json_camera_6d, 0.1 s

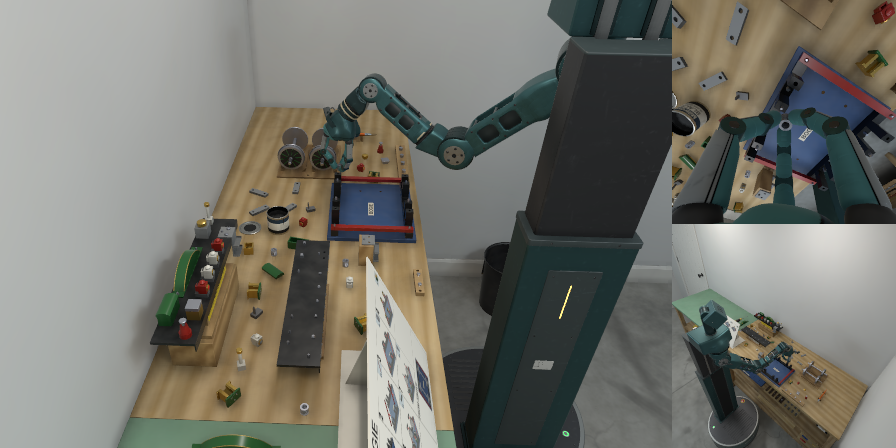R 10 -167 1493, -6 80 60, 100 8 0, 12, tips 0 -13 152, 13 8 153, -12 7 153. Base. Camera 854, 1 -81 -58
{"arm": {"position": [0.010, -0.167, 1.493], "rotation": [0.048, -0.601, 0.798, 0.997, 0.076, -0.003], "gripper": 0.012, "thumb": [0.000, -0.013, 0.152], "index": [0.013, 0.008, 0.153], "middle": [-0.012, 0.007, 0.153]}, "base": [0.000, 0.000, 0.000]}

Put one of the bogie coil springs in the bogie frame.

{"arm": {"position": [0.004, -0.150, 1.503], "rotation": [0.040, -0.602, 0.797, 0.997, 0.081, 0.011], "gripper": 0.000, "thumb": [0.000, -0.010, 0.151], "index": [0.008, 0.005, 0.151], "middle": [-0.008, 0.006, 0.151]}, "base": [0.000, 0.000, 0.000]}
